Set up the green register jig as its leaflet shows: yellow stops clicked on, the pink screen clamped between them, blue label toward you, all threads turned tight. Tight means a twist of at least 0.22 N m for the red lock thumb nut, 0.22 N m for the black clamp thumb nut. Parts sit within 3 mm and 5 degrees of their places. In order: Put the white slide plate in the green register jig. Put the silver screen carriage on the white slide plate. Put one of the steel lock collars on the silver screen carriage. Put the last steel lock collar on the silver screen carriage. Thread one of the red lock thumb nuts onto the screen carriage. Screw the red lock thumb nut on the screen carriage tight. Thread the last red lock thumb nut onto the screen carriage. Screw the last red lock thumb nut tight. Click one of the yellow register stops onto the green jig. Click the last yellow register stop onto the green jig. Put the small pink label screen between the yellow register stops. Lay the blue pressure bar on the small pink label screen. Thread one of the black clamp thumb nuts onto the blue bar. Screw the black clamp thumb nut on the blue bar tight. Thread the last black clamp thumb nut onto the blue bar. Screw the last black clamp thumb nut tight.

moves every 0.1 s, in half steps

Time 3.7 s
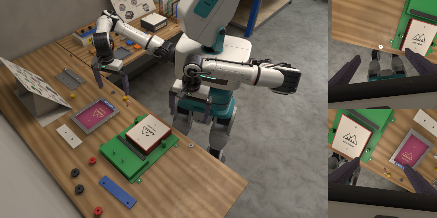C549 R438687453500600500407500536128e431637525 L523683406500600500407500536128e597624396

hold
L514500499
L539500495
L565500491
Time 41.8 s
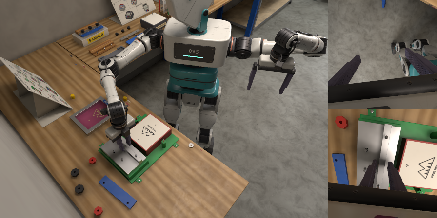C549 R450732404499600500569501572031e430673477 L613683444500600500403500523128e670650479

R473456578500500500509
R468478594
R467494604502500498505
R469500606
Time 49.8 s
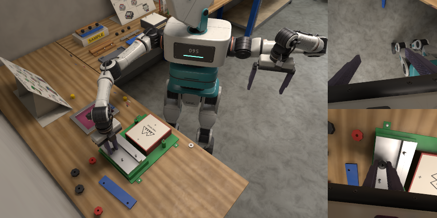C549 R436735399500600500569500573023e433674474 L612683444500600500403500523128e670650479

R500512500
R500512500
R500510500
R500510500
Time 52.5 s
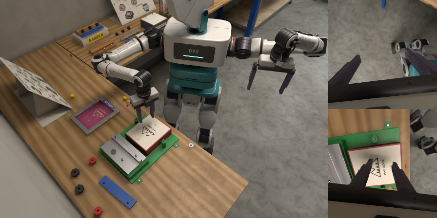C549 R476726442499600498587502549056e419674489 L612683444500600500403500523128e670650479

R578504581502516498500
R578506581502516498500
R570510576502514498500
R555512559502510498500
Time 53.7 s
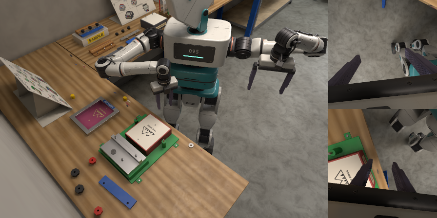C549 R498729463500600499593501537056e425675479 L613683443500600500403500523128e670650478

B542501518
B551501521
B554501522
B552501522
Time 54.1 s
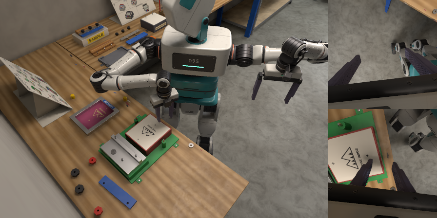C549 R498729440500600500591500542056e425675451 L614683426500600500401500517128e669650465

B545501519
B533500514
B517500508
B504500506
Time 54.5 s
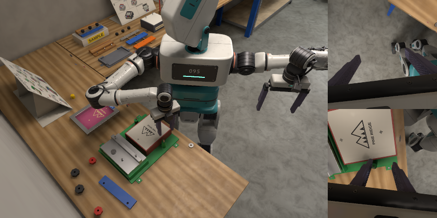C549 R499730422500600500589500547056e425675431 L615683414500600500401500512128e668650456

B498500515
B498500530
R502500498 B499500545
L502500500 B499500557
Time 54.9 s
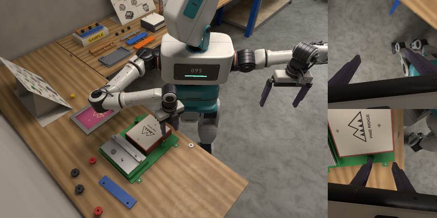C549 R505729420500600500584500554056e431675423 L622683422500600500400500504128e671650468

L502500502 B499500565
B499500568
B499500566
L500500500 B499500561
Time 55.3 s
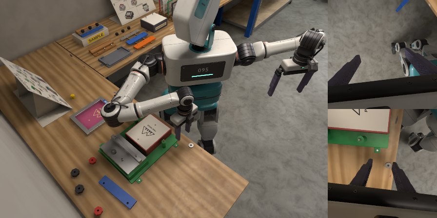C549 R521729416500600500572500570056e448675403 L635683442500600500401500483128e674650496

R500500500 B499500551
B499500538
B499500523
L498500498
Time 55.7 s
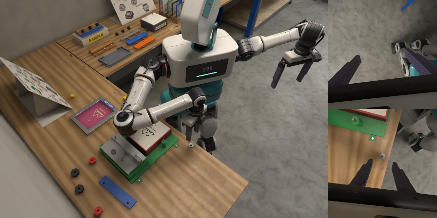C549 R531729415500600500562500578056e461675393 L641683455500600500404500471128e673650514

R498500500
L498500498
hold
hold
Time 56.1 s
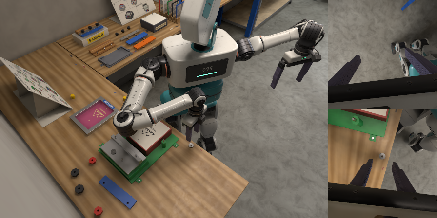C549 R531729415500600500563500578056e460675394 L640683455500600500404500471128e673650514

R500536500500500500486
R498570500
R498584500
R500582500
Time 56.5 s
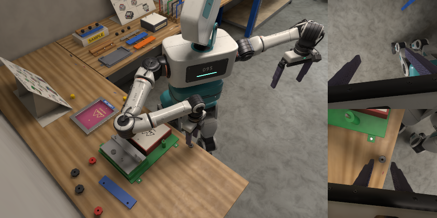C549 R531742415500600500563500578042e459682395 L641683455500600500404500471128e673650514

R500566500
R500546500
R500524500
hold
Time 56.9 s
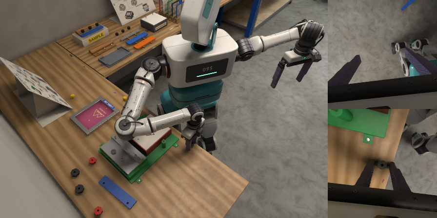C549 R531752415500600500562500578042e458687397 L641683455500600500404500471128e673650514

R500500500
R500500500500498500460
R500500500500498500460
R500500500500500500460
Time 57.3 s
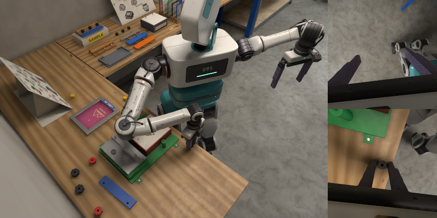C549 R531752415500600500562500579025e458687397 L641683455500600500404500471128e673650514

R500500500500500500466
hold
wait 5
R500474500
R498446498
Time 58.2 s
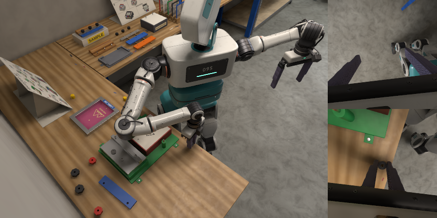C549 R531749415500600500562500579024e458686396 L641683455500600500404500471128e673650514

R493422493
R483408487
R462412473
R441428457
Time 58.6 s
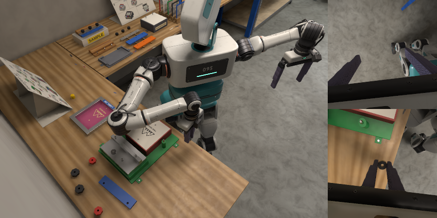C549 R525730411500600499562500579024e454677396 L641683455500600500404500471128e673650514

R424454444
R415476437
R409492440
R404498446
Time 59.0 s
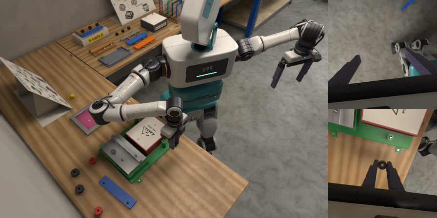C549 R505725398500600500562499579024e435673407 L641683455500600500404500471128e673650514

R399500454
R397500461
R394500469
R392500477
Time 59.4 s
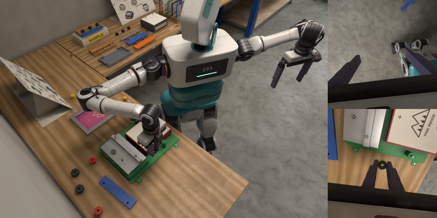C549 R482725390500600500562500579024e419671424 L641683455500600500404500471128e673650514

R391500485
R390500491
R390502497
R394508499500502500500
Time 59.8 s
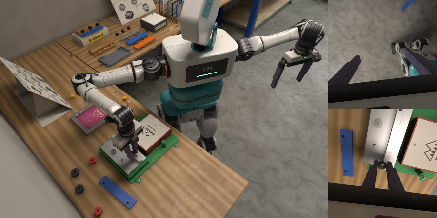C549 R458725388501600500562500578024e409667442 L641683455500600500404500471128e673650514

R416528501
R442544501500500502500e489496537
R470536502
R492518499
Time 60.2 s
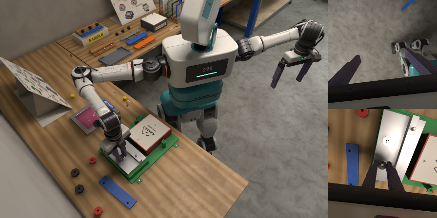C549 R447733388500600500562500578024e407665452 L640683455500600500404500471128e673650514

hold
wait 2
R500500500
R500502498
R500506498
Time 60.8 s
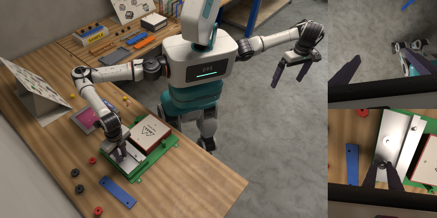C549 R447734388500600500562500578024e407665452 L641683455500600500404500471128e673650514

R502510500
R502510500
R500510500
R498512500
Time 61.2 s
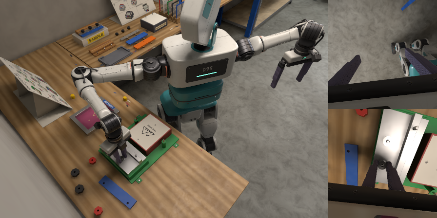C549 R447736388500600500562500578024e407665451 L641683455500600500404500471128e673650514

R500514500
R500512500
R500510500
R500508500
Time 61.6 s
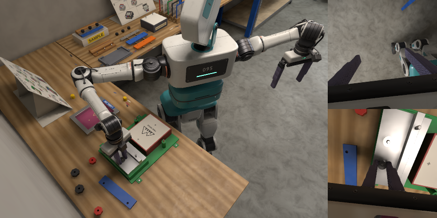C549 R447738388500600500562500578024e407665451 L641683455500600500404500471128e673650514

R500506500
hold
hold
R500502500500500500515
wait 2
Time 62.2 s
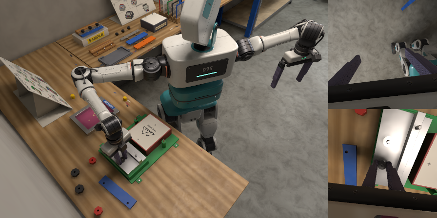C549 R447739388500600500562500578030e407665451 L641683455500600500404500471128e673650514

hold
hold
hold
R500496500
R498474502
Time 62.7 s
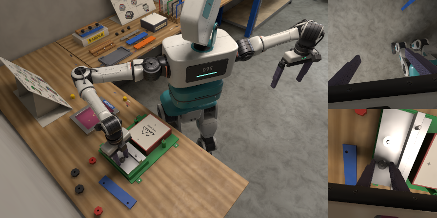C549 R447738388500600500562500578039e407665451 L641683455500600500404500471128e673650514

R486454503500492500511
R457454505500470500500
R431466508500452500522
R419484511500444500500e494492546
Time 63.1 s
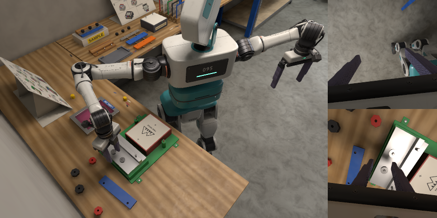C549 R436729390500600500540500592061e406663457 L641683455500600500404500471128e673650514

R415500511500442500511e494498546
R413510511500440500500
R415518511500440502500
R419528511500442502500
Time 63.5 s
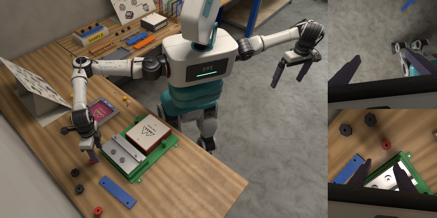C549 R417732392501600500496500600063e405662466 L641683455500600500404500471128e673649514

R429538508500446502500
R453546506500460502500
R476544504500478502500
R490524501500490502500
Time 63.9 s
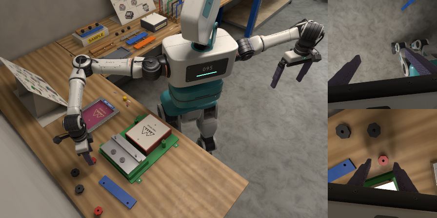C549 R408741393500600500471500596063e405661468 L641683455500600500404500471128e673649514

hold
R500500500
hold
R500502502500496500486
R500508502500482500500
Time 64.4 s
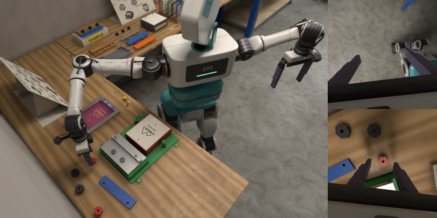C549 R408741394500600500469500595063e405661468 L641683455500600500404500471128e673649514

R500514502500470500500
R500516502500464500500e500506502
R500518502500464500500e500506502
R500516500500464500500e500502502
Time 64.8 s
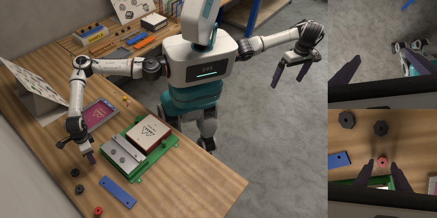C549 R408745394500600500446500584049e405662468 L641683455500600500404500471128e673650514

R500520500500468500500e500502496
R500528500500482500500
R500530500
R498518500
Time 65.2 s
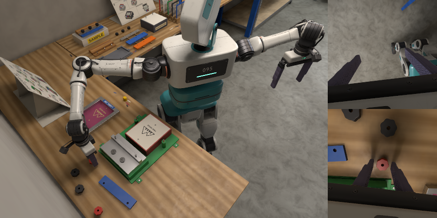C549 R408750394500600500434500575049e405662466 L641683455500600500404500471128e673650514

hold
hold
R502500500500500500460
R500500500500500500460
R500500500500500500460
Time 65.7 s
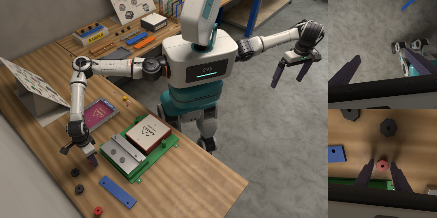C549 R408751394500600500434500575036e405662466 L641683455500600500404500471128e673650514

R500500500500500500460
R500500500500500500490
R500500500500500500490
R500500500500500500490
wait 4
R500476500
R502446500
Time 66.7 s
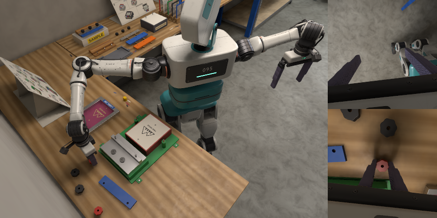C549 R408749394500600500434500575034e405662467 L640683455500600500404500471128e673650514

R508420501500496500500
R518408503500492500500e499502514
R541412509500488498500
R567426514500486498500
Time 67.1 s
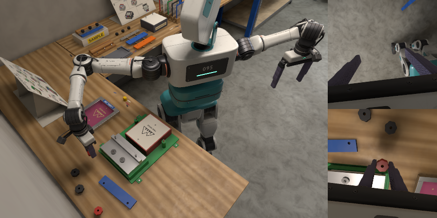C549 R413730395500600499430501572034e405661470 L641683455500600500404500471128e673649514

R589456517502486500500
R599486518502486500500
R583520515502488498500
R557542511500490498500e501506488
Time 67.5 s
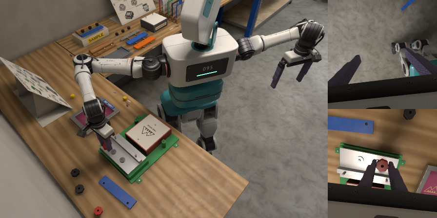C549 R432726398499600500423500564034e405661469 L641683455500600500404500471128e673649514

R530538506
R510520503
hold
R500502500
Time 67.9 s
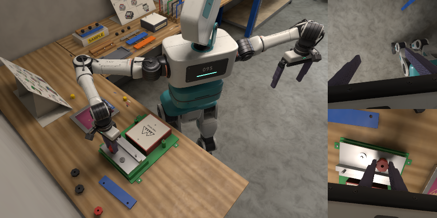C549 R436731399500600499422500562034e405662469 L641683455500600500404500471128e673650514

hold
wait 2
R500502500
R500504500
R500508498
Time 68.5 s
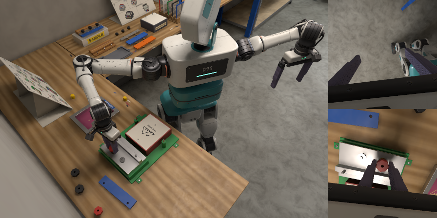C549 R436732399500600499422500562034e405662469 L641683455500600500404500471128e673650514

R500510498
R500510500
R500510502
R500508500
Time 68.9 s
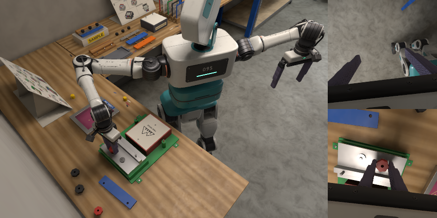C549 R436734399500600500422500562034e405662468 L641683455500600500404500471128e673650514

R500500500
hold
R500500500500500500500
hold
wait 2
